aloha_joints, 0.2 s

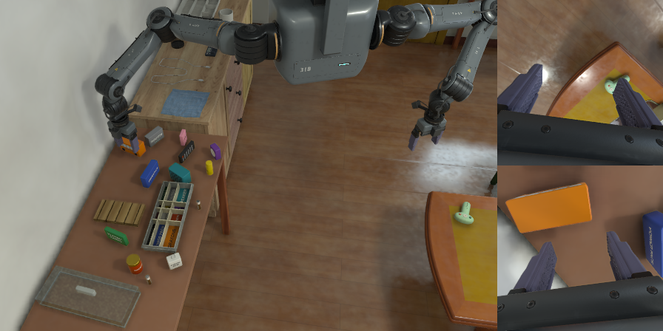R joints 91 133 -117 84 -63 2 80, -29 -728 755, 0 0 -100, 62 79 0, 67. L joints 66 97 -109 136 -56 -27 129, 187 398 745, 0 0 -100, -14 99 0, 94. Torso joints 581. Base. Camera 1256 -470 1974, -66 11 -74, 19 98 -2
[1.155, 1.693, -1.896, 2.380, -0.976, -0.468, 2.246, 1.00, 1.583, 2.321, -2.044, 1.473, -1.105, 0.033, 1.401, 0.72, 0.581, 0.000, 0.000, 0.000]

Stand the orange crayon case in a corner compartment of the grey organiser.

[1.154, 1.691, -1.898, 2.378, -0.973, -0.469, 2.244, 1.00, 1.646, 2.349, -2.029, 1.456, -1.165, -0.009, 1.624, 0.72, 0.582, 0.000, 0.000, 0.000]
